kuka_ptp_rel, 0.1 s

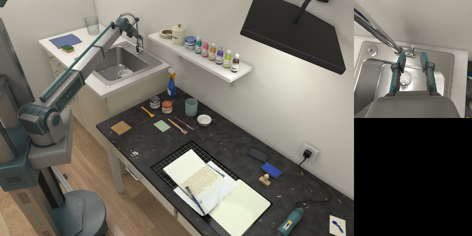R joints -59 97 232 234 -14 -54 -156, 638 901 327, 51 49 -71, 65 -76 -6, 36. Torso joints 650. Base. Camera 442 -1090 1222, 19 73 -66, 97 -24 2

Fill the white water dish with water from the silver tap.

PTP_REL {A1 0.10, A2 -0.36, A3 2.3, A4 2.3, A5 0.02, A6 0.38, A7 -0.01}
